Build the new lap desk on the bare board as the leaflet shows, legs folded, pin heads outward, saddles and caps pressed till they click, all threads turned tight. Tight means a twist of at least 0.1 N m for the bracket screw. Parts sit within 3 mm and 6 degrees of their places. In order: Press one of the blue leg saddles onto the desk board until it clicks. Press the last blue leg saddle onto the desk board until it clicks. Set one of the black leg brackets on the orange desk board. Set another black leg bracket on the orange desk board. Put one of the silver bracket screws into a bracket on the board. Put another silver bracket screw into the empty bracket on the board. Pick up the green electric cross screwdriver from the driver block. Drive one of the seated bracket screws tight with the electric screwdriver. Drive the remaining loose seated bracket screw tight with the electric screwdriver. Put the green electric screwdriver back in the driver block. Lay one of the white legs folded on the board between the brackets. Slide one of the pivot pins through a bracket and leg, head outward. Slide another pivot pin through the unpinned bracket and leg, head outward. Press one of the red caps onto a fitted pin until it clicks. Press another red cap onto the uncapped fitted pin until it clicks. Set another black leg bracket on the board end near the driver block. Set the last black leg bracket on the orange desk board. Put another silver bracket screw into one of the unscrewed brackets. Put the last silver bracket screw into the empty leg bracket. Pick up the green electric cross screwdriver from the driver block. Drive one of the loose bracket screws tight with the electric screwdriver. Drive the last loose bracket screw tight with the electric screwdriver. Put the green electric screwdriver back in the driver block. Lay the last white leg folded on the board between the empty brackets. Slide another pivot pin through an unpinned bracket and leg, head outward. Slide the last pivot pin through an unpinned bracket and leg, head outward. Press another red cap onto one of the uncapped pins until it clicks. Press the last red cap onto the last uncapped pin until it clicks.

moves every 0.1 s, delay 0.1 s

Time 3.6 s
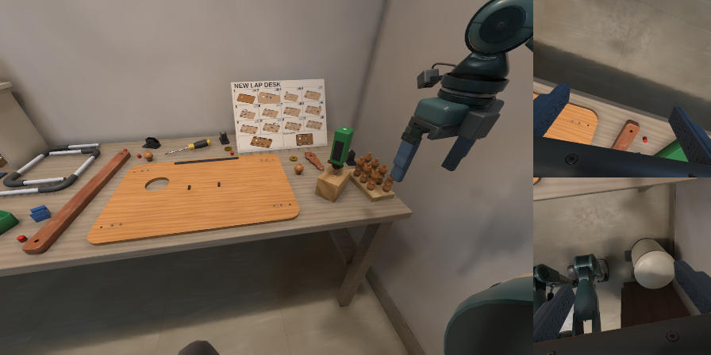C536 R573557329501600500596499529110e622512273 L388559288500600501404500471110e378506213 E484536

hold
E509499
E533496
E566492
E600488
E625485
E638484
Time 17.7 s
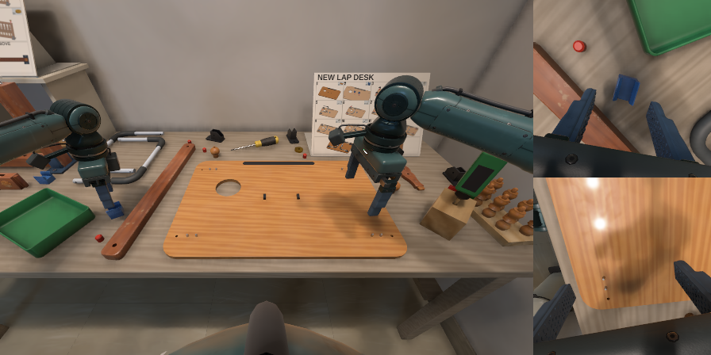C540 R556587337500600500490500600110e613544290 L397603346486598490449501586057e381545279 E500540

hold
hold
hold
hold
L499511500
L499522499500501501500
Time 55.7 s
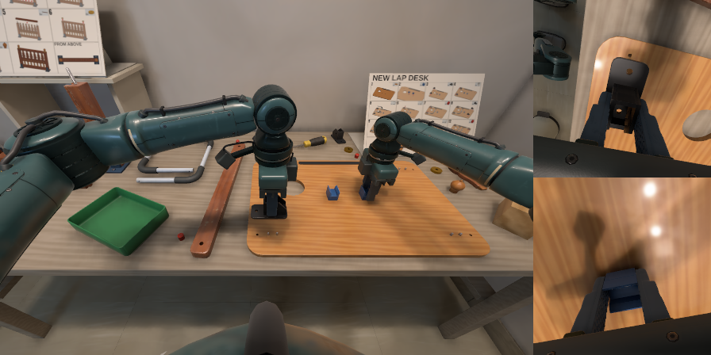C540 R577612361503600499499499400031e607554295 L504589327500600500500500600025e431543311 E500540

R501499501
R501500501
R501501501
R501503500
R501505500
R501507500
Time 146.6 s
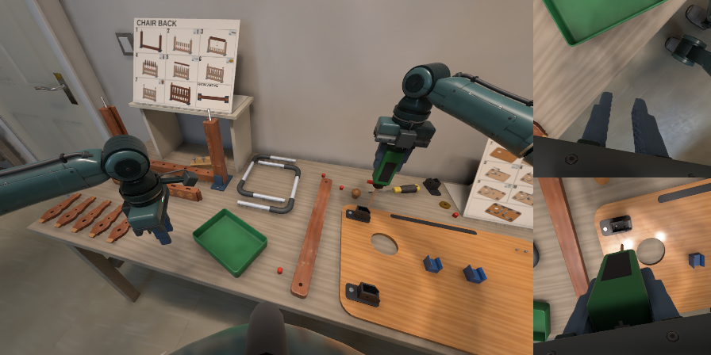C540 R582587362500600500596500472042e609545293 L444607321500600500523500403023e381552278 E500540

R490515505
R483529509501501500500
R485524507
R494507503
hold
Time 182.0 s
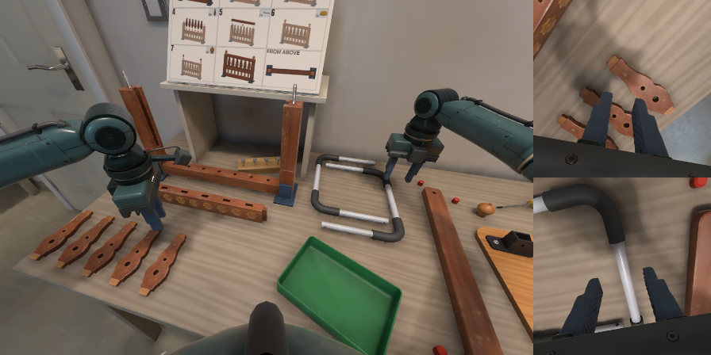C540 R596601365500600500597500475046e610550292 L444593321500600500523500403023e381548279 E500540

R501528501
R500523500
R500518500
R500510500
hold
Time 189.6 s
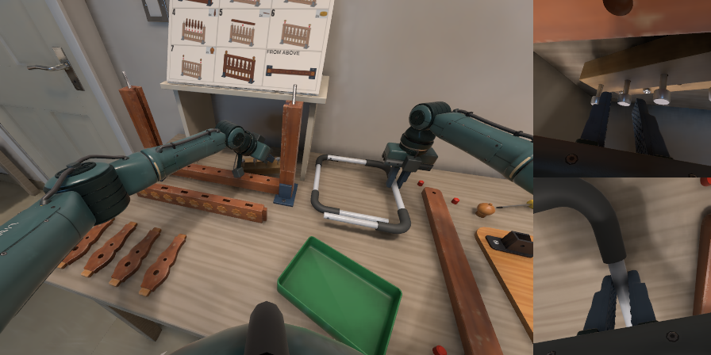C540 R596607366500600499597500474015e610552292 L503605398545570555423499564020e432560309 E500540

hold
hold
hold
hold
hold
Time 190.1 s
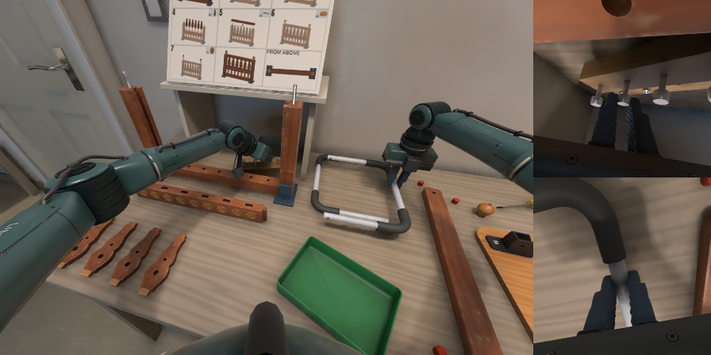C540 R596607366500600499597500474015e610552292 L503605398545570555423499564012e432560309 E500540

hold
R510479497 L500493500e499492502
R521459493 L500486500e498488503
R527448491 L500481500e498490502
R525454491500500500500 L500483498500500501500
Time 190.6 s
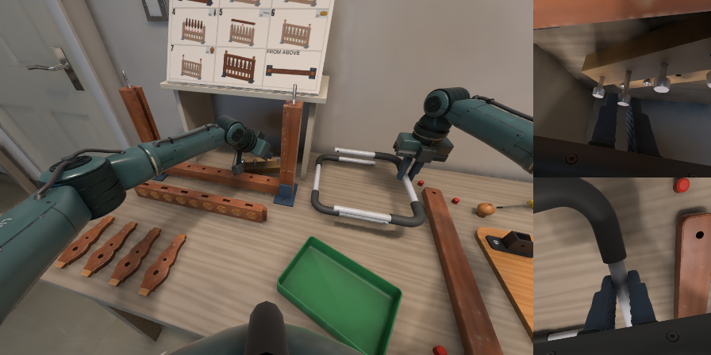C540 R602597364500600500597500474015e612548291 L503602398545570555423499564012e431557309 E500540

R516470495 L497481490504504506500
L494480480508507511500
L492482476509509513500
L493486476509510513500
R500500500 L495489477508510514500
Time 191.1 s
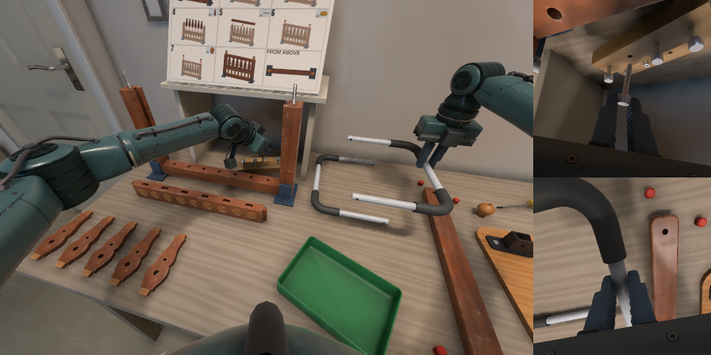C540 R607587362500600500597500474015e614544289 L501592390540571558432481570012e423551308 E500540

L496491477508509514500
L497494478508509515500
L497496480508509515500e491486497
L499499480507510515500e495486499
L499500481506509515500
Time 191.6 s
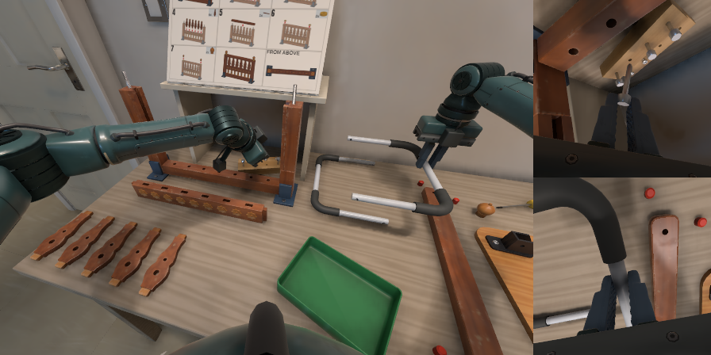C540 R607587362500600500597500474015e614544289 L499589379532571563453454575012e417545306 E500540

L500501482506509515500
L501500482506509515500
L502502483506510516500
L502503484505510516500
L503503485504509516500
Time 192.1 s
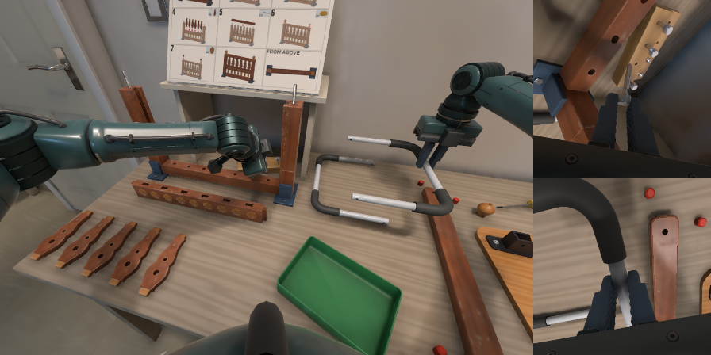C540 R607587362500600500597500474015e614544289 L499589370522572566482437575012e416540306 E500540

L503503484504509516500
L504504485504509516500
L504505486504509516500
L506505486503509516500e515487503
L506504486503509516500
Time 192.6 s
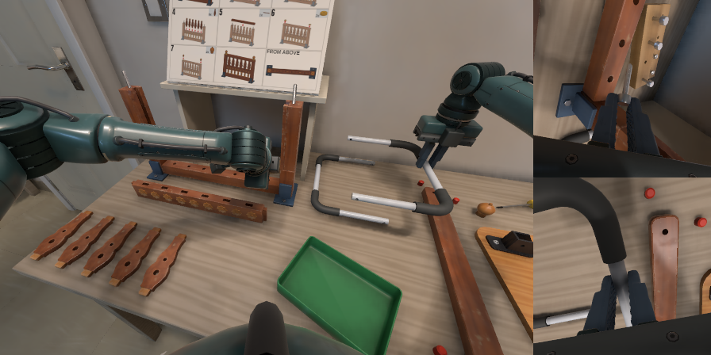C540 R607587362500600500597500474015e614543289 L501591362513572569513430571012e421535308 E500540

L506505486502509517500
L507505486502509517500
L508505487502508516500
L509505487501508516500
L509505487501509517500
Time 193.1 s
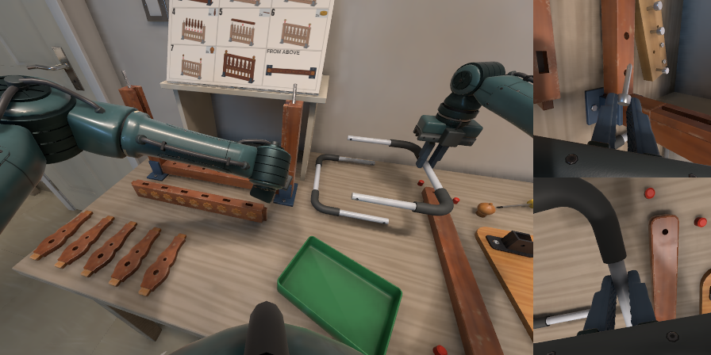C540 R607586362500600500597500474015e614543289 L505593355502571570544436563012e431530309 E500540

L509505487500509517500
L511505486500508517500
L513506485500508517500
L514506483499508517500
L514506482498508517500
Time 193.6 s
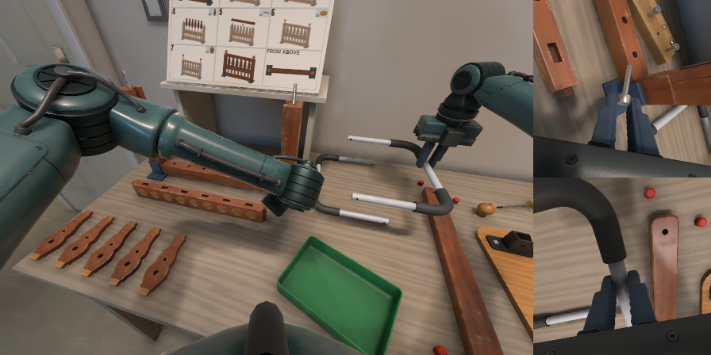C540 R607586362500600500597500474015e614543289 L511596348491570571571454554012e445527310 E500540

L515507481498508517500e534495495
L516507481498508516500e534497494
L511504487499505510500e521500496
hold
L500500500
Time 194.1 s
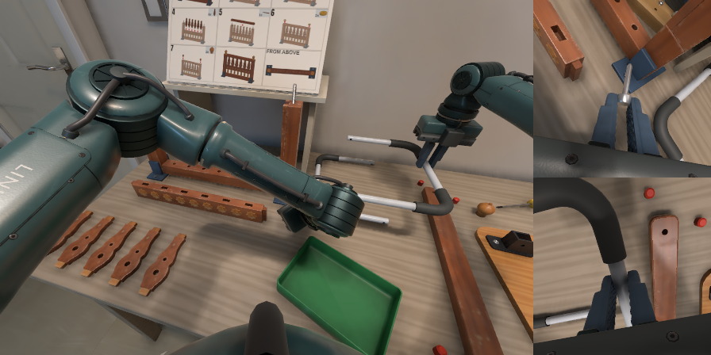C540 R607586362500600500597500474015e614543289 L517599339482568571585475546012e461526308 E500540

hold
hold
B498497498
B495492494
B491486489
B488480484
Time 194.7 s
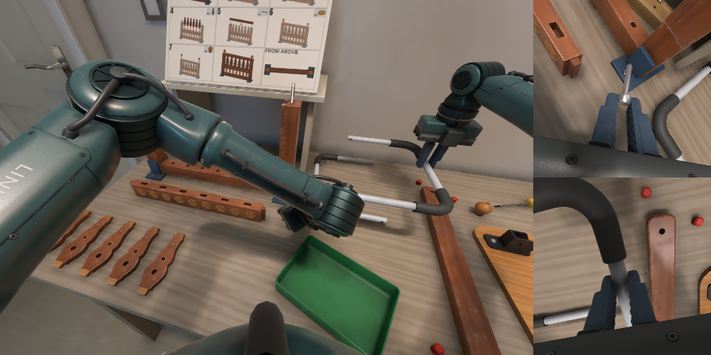C540 R607586362500600500597500474015e615543288 L518599339482568571585475546012e461526308 E500540

B485475480
B482471477
B480468475
B479466473
B478464471
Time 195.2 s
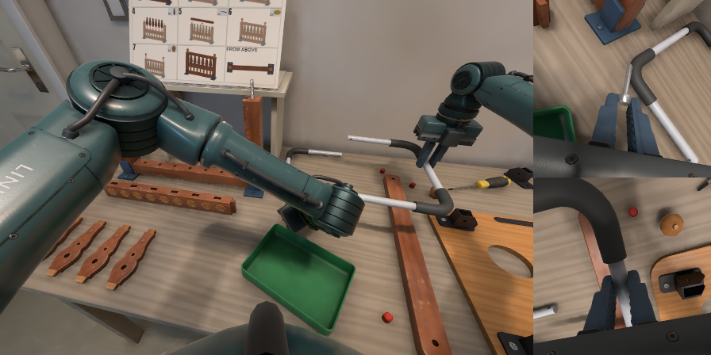C540 R607586362500600500597500474015e614543289 L518599340482568571585475546012e461526308 E500540

B477463471
B477464472
B478466473
B480468474
B482471477
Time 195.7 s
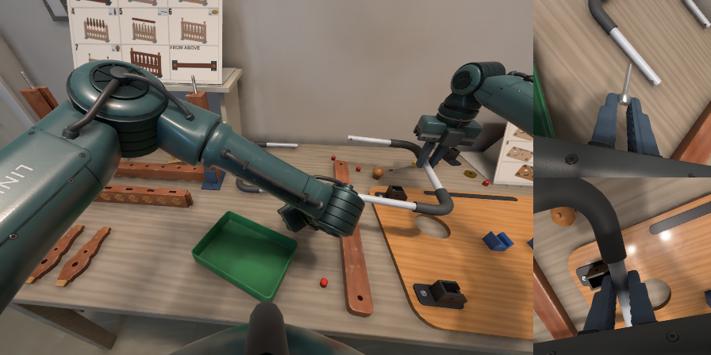C540 R607586362500600500597500474015e614543289 L518599340482568571585475546012e461526308 E500540

B485475480
B488480484
B491486489
B495492494
hold
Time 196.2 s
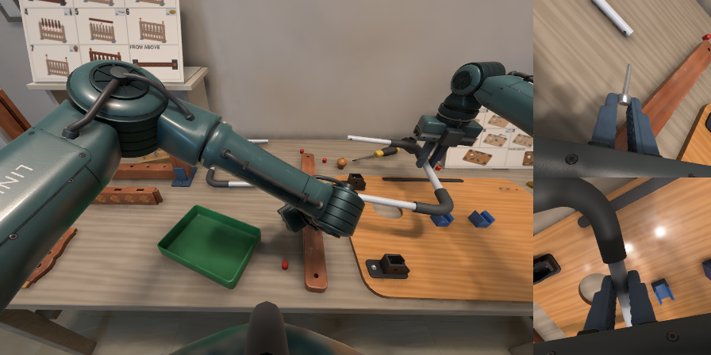C540 R607587362500600500597500474015e614543289 L517599340482568571585475546012e460526308 E500540

hold
hold
hold
hold
R508511490500494500500
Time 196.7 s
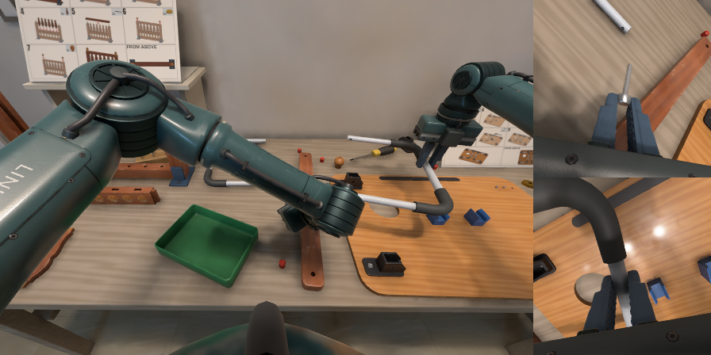C540 R607586362500600500597500474015e614543289 L518599340482568571585475546012e461526308 E500540

R515522480500487500500
R518529476501484501500
R513526480501485501500
R507516488500491501500
R502505496
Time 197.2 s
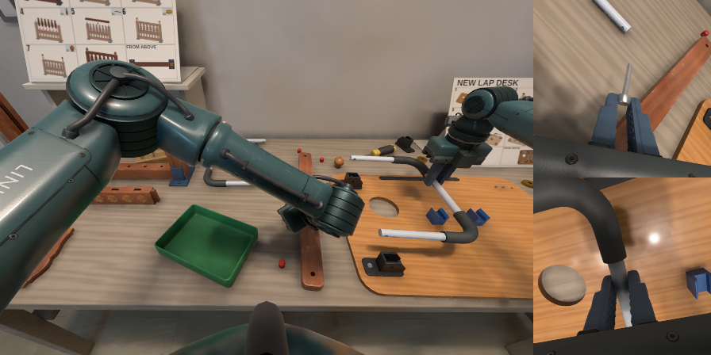C540 R614597354500600501600500494015e622548279 L518599340482568571585475546012e461526308 E500540

hold
R499500500
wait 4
R499499500
hold
hold
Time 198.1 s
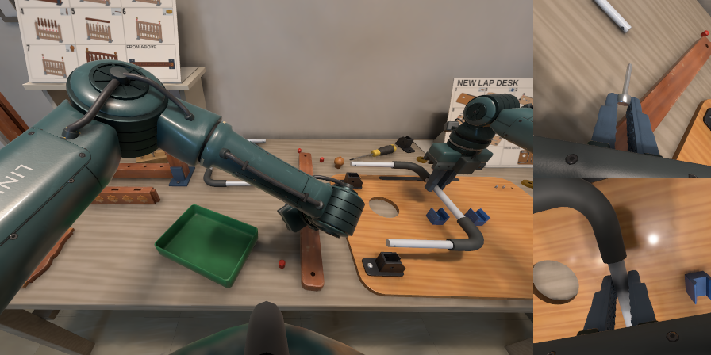C540 R614598353499600501600501497015e623548278 L518599340482568571585475546012e461526308 E500540

hold
R501502492500499500500
R501506486
R501509488
R500511495
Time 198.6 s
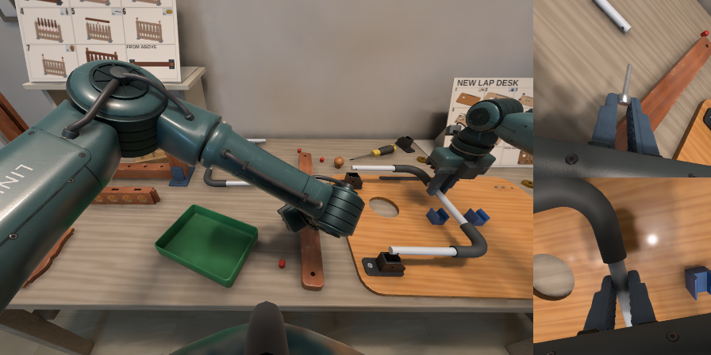C540 R614600349500600501600500498015e624549275 L518599340482568571585475546012e461526308 E500540

R500511498
R500509499
R500508500
R500508500
R500509500
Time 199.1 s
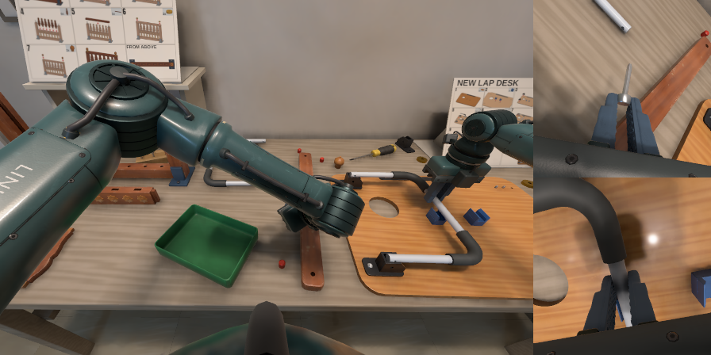C540 R614605349500600501600500498015e625551274 L518599340482568571585475546012e461526308 E500540

R500508500
R500508500
R500508500
hold
hold
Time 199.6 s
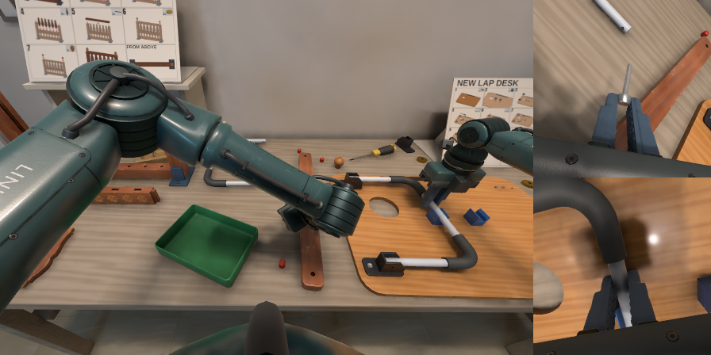C540 R614609349500600501600500498015e625552274 L518599340482568571585475546012e461526308 E500540

hold
R500504499500500500525
hold
R500502500
R500499500501500500500
hold
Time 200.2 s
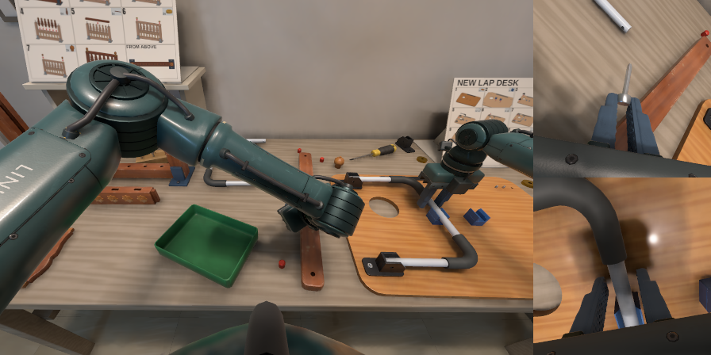C540 R614610349500600501600500498037e625552274 L518599340482568571585475546012e461526308 E500540

hold
hold
hold
R500486500
R500471500
R500465501e501486501
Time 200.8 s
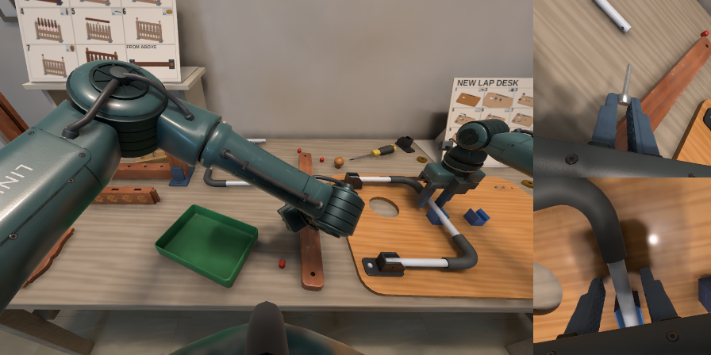C540 R614608348500600501600500498040e625552274 L518599340482568571585475546012e461526308 E500540

R500469500499500500500
R501470500
R500472500499500499500
R500483500
R500494500
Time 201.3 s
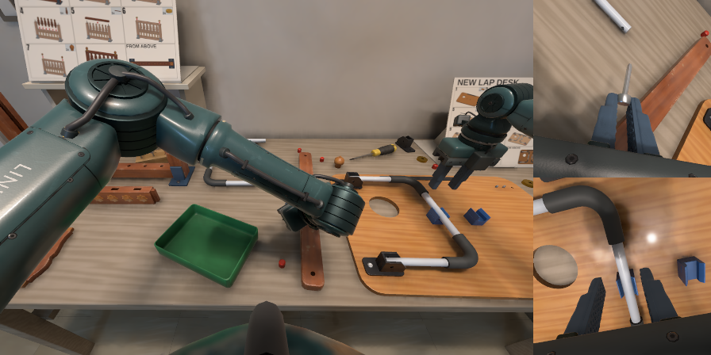C540 R614591349500600501600500498040e625546275 L518598340482568571585475546012e461526308 E500540

hold
R500500500
hold
B496501493
B489501479
B481502464
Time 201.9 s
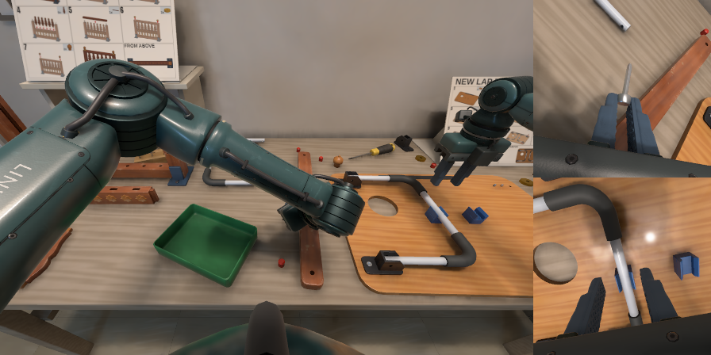C540 R614590348501600500600499498040e624545276 L518599339482568571585475546012e460526308 E500540

B475503451
B469504440
B464505431
B461505426
B461506425
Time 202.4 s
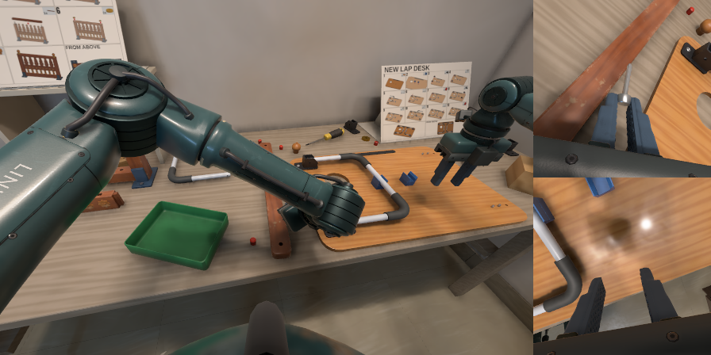C540 R614590349501600500600499498040e623545281 L518599340482568571585475546012e458526309 E500540

B462506426
B465505431
B469504439
B475503450
B481503463
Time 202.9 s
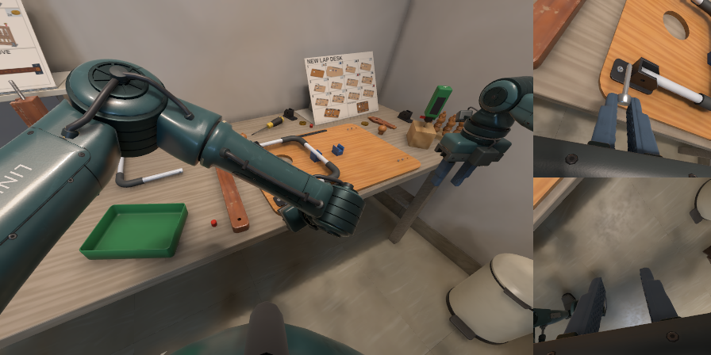C540 R614590349500600501600500498040e624545279 L517598340482568571585475546012e459526309 E500540

B489501477
hold
hold
hold
hold
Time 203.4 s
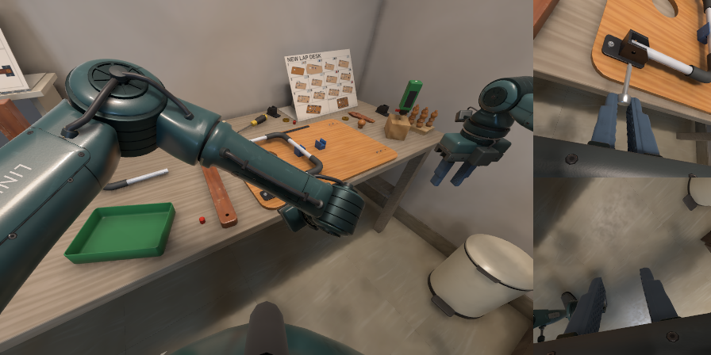C540 R614590349501600500600499498040e625545275 L518599339482568571585475546012e461526308 E500540

hold
hold
L501510518
L502518534500499499500
L501515528
L500505511
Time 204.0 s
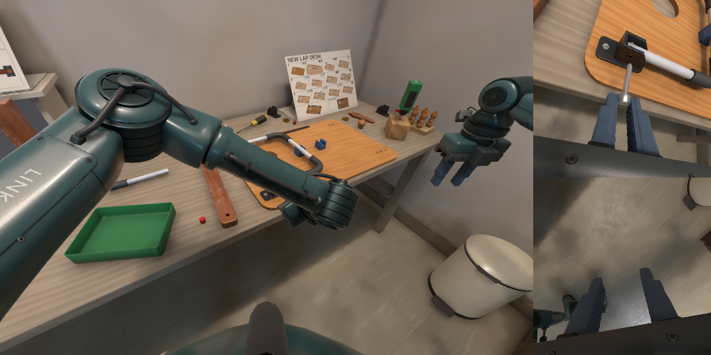C540 R614590349501600500600499498040e625545275 L518602346482568571585475547012e461529309 E500540

hold
hold
L498509503500501500500
L496516506501501500500
L495515507501501500500
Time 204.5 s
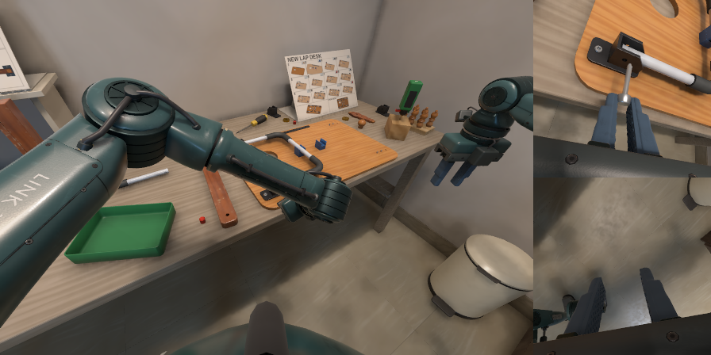C540 R614590349501600500600499498040e625545275 L518605350482568571585474546012e461531309 E500540

L497508505
L498503503
hold
hold
hold
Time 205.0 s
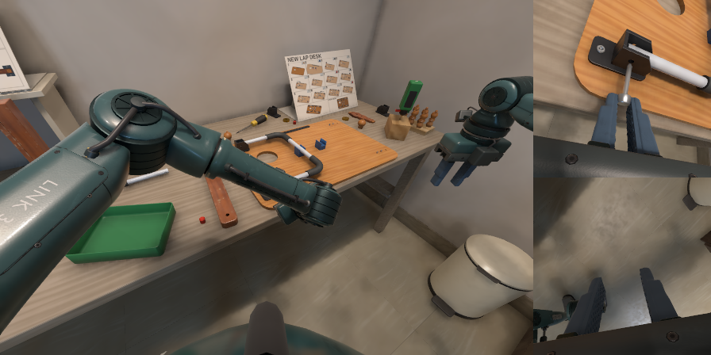C540 R614590349501600500600499498040e625545275 L516609352483568572585474545012e460534309 E500540

L500500501501500500500
L500500503502499500500
L499500504
L497500505
L496500506
L497500506
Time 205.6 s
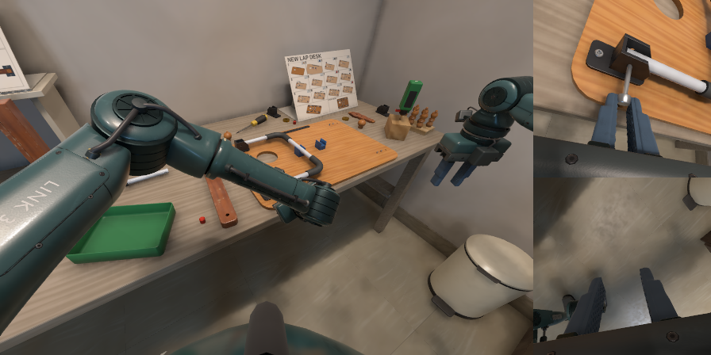C540 R614590349501600500600499498040e625545275 L515609354482567573585473545012e460534309 E500540

L498500504
hold
hold
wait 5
L498500503
L496500506
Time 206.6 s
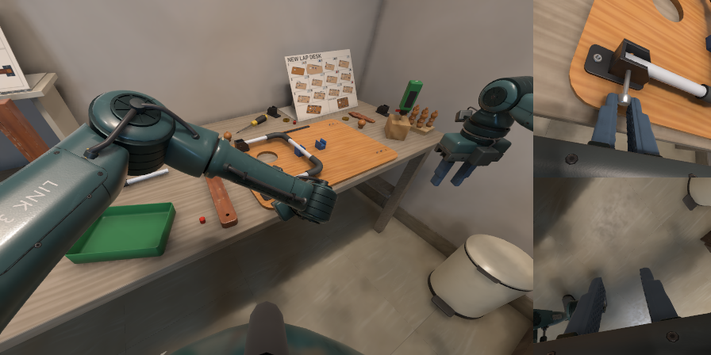C540 R614590349501600500600499498040e625545275 L515609355482566573585473545012e459534310 E500540

L495500508
L496500508
L496500508
L496500507
L496500507e500498500
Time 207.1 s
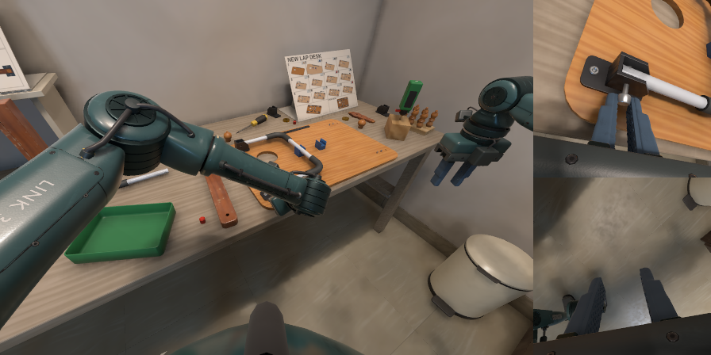C540 R614590349501600500600499498040e625545275 L512609359482566573585473546012e457535310 E500540

L496500507
hold
L499499502
hold
hold
L500500501501500501513
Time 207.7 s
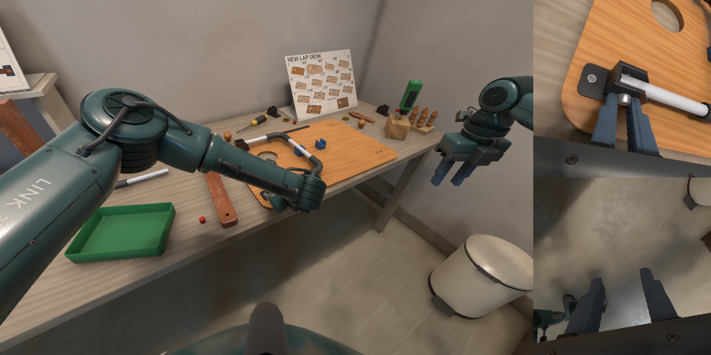C540 R614589349501600500600499498040e625545275 L511609361482567572585473545012e457534310 E500540

hold
hold
L499500501
hold
hold
L501497497
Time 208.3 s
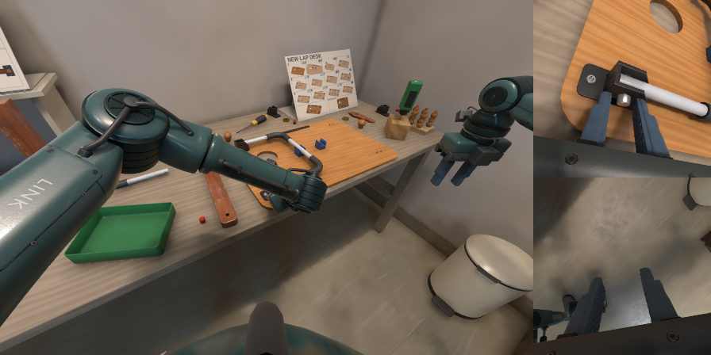C540 R614589349501600500600499498040e625545275 L511609361482566573585474545025e457534310 E500540

L503492494500500500503
L504479493
L504465494500500500503
L502455497
L501455499e492473495
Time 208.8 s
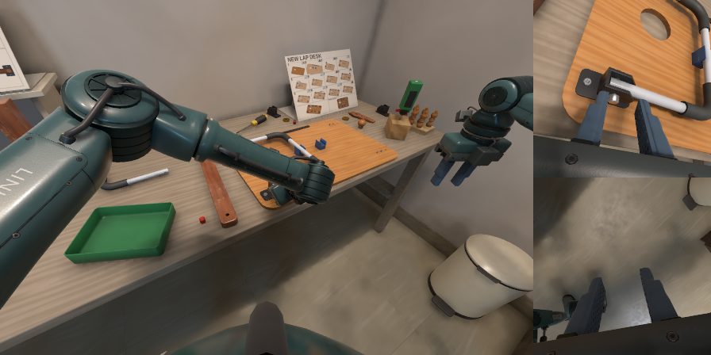C540 R614589349501600500600499498040e625545275 L513598359482566573585473545031e456529309 E500540

L500470500e495481496
Le498492498
hold
hold
hold
B502502503
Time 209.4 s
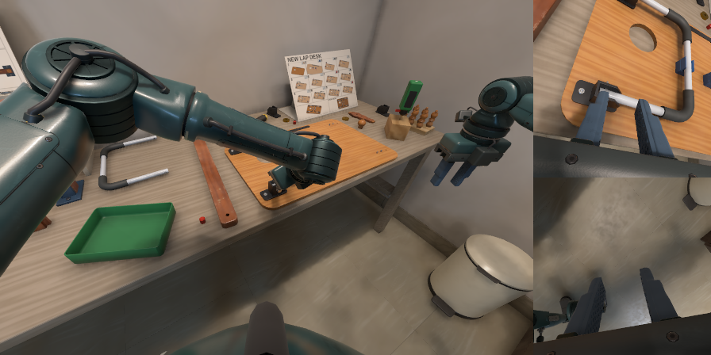C540 R614590349501600500600499498040e625545275 L513588359482566573585474545031e454521308 E500540

B505507508
B508512514
B511517519
B514521524
B517525528
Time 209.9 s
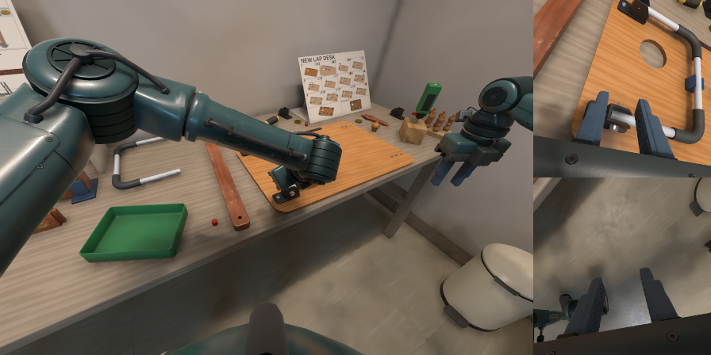C540 R614590349501600500600499498040e626545274 L513588359482566573585474545031e456522308 E500540

B519529533
B520532536
B522535540
B524537542
B525539544
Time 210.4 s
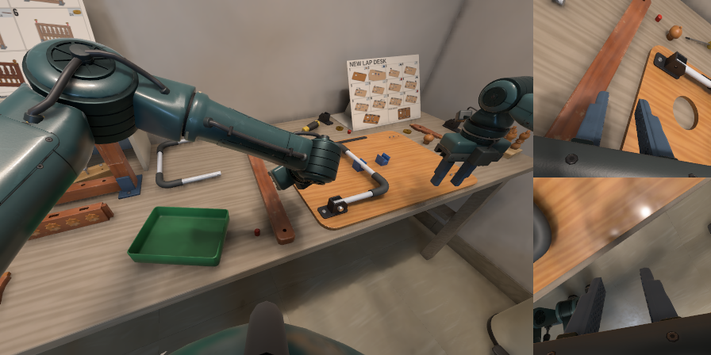C540 R614590349501600500600499498040e627545272 L513588359482566573585474545031e457522307 E500540

B525540545
B525540545
B525540545
B524538544
B523536541
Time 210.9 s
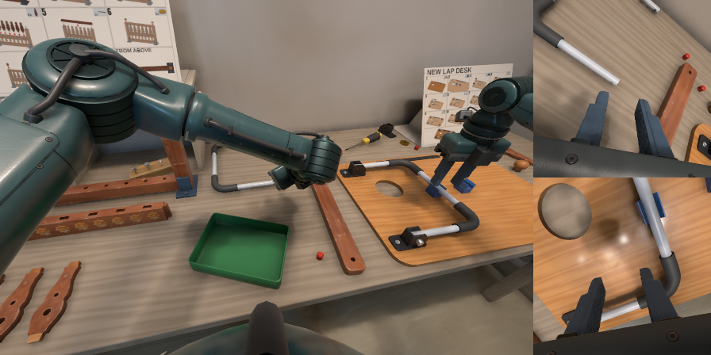C540 R614590349501600500600499498040e628545272 L513588359482566573585473545031e457521307 E500540

L500499500500500500500 B522534539
B520532535
B518528532
B515524528
B513520523
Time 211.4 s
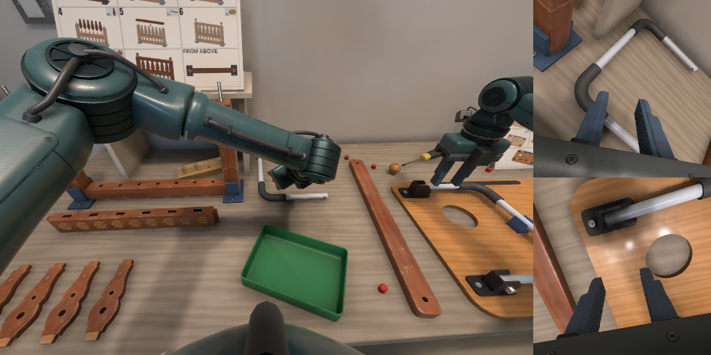C540 R614590349501600500600499498040e627545273 L513588359482566573585473545031e456521308 E500540

B510515517
B507511512
B504506507
hold
hold
